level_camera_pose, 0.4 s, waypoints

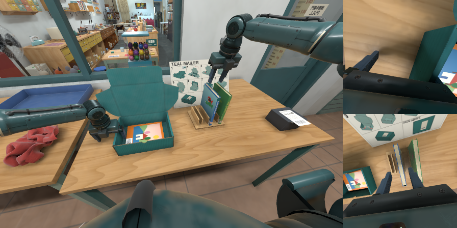R 210 234 513, -5 98 21, 98 1 20, 45. L -302 474 358, -7 99 13, 98 4 19, 110. Base. Head -11 41. Camera 493, 0 66 75, 100 0 0
R552558378495598521598501520045 L424619339493599513598504519110 B500500500 E500500

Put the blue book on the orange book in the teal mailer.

R553575381495598521598501520040 L424619339492599513598505519110
